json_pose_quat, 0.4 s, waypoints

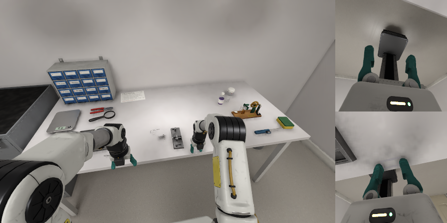R 516 -269 766, 1 -1 -100, 1 -100 1, 36. L 387 110 927, 0 0 -100, 0 -100 0, 72. Camera 27 -14 1493, 76 -13 -64, -17 -99 0
{"right": {"position": [0.516, -0.269, 0.766], "rotation": [0.004, 1.000, 0.003, 0.004], "gripper": 0.036}, "left": {"position": [0.387, 0.110, 0.927], "rotation": [0.000, -1.000, 0.000, 0.001], "gripper": 0.072}}

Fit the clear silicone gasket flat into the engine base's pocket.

{"right": {"position": [0.506, -0.269, 0.764], "rotation": [0.001, 1.000, 0.001, 0.001]}}
